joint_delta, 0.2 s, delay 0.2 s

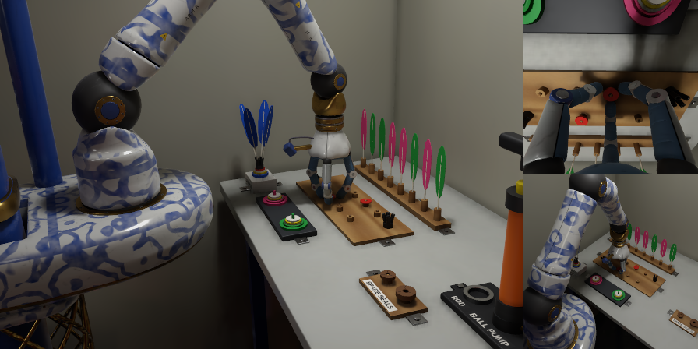R joints 1 39 7 109 -8 33 -42, 501 33 25, 0 0 -100, 60 80 0, 28, tips 0 -22 147, 19 11 147, -20 11 147. Torso joints 533. Base. Camera -19 -911 475, 34 88 -35, 92 -38 -6

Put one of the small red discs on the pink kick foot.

R499499500500500500501490t500505500i495497500m505497500 B500500500
